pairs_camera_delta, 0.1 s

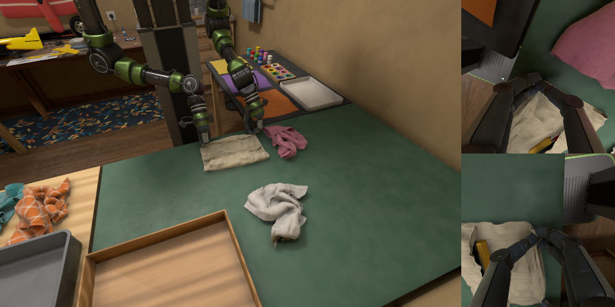R -108 -45 886, 4 71 70, -32 -65 69, 0, tips 0 -7 145, 12 4 147, -12 4 147. L 102 -99 928, 4 72 70, 67 50 -55, 0, tips 0 4 146, 12 -5 147, -12 -6 147. Base. Camera 600, -4 -71 -70

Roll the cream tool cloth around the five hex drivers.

R: position x=+0 y=-5 z=-10 rotation rx=+0.1 ry=-0.1 rz=+0.1 thumb thumb_x=+0 thumb_y=+27 thumb_z=-17 index index_x=+0 index_y=-23 index_z=-13 middle middle_x=+0 middle_y=-21 middle_z=-12 | L: position x=+2 y=-6 z=-13 thumb thumb_x=+0 thumb_y=-27 thumb_z=-17 index index_x=+0 index_y=+22 index_z=-12 middle middle_x=+0 middle_y=+23 middle_z=-13 | base forward=+0 left=+0 turn_left=+0.0
